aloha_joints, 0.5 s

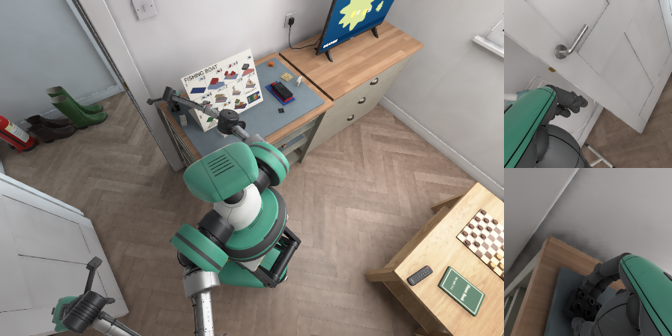R joints 94 23 -65 40 37 -73 50, 772 -318 32, -4 -6 -100, 82 -57 0, 27, tips 15 26 124, 23 69 125, 6 68 125, -10 40 63, -21 39 57. L joints 95 145 -43 131 104 -83 33, 245 500 265, 0 1 -100, -77 -64 0, 96, tips 15 12 123, 21 -106 124, 4 -106 125, -13 -107 122, -28 -104 102. Torso joints 145. Base. Camera -94 210 1054, 23 -40 -88, -82 -57 4
[1.657, 2.530, -0.745, 2.282, 1.821, -1.451, 0.580, 1.00, 0.015, 0.012, 0.123, 0.021, -0.106, 0.124, 0.004, -0.106, 0.125, -0.013, -0.107, 0.122, -0.028, -0.104, 0.102, 1.643, 0.400, -1.142, 0.693, 0.650, -1.278, 0.878, 0.28, 0.015, 0.026, 0.124, 0.023, 0.069, 0.125, 0.006, 0.068, 0.125, -0.010, 0.040, 0.063, -0.021, 0.039, 0.057, 0.145, 0.000, 0.000, 0.000]

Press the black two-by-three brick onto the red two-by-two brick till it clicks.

[1.656, 2.529, -0.744, 2.282, 1.820, -1.451, 0.581, 1.00, 0.015, 0.012, 0.123, 0.021, -0.106, 0.124, 0.004, -0.106, 0.125, -0.013, -0.107, 0.122, -0.028, -0.104, 0.102, 1.690, 0.395, -1.123, 0.688, 0.654, -1.324, 0.846, 0.13, 0.016, 0.037, 0.121, 0.023, 0.062, 0.123, 0.006, 0.062, 0.123, -0.010, 0.041, 0.057, -0.021, 0.040, 0.052, 0.145, 0.000, 0.000, 0.000]
